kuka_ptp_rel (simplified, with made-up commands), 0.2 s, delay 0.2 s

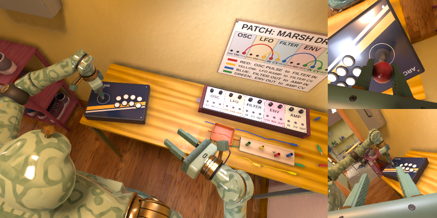R joints 0 50 57 143 -75 79 -22, 334 -257 322, 48 87 -14, 81 -50 -32, 52. L joints 95 31 -74 92 -142 129 156, 544 151 121, -1 0 -100, 61 79 0, 32. Torso joints 240. Base. Camera 141 -281 897, 44 13 -89, 24 -97 -2

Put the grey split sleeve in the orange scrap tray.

R: PTP_REL {A1 6.78, A2 9.42, A3 -16.17, A4 -2.50, A5 -0.16, A6 -10.96, A7 1.16}
R: GRIP(34.0)
L: PTP_REL {A1 0.18, A2 7.16, A3 0.98, A4 7.03, A5 1.51, A6 1.35, A7 -0.69}
L: GRIP(0.0)
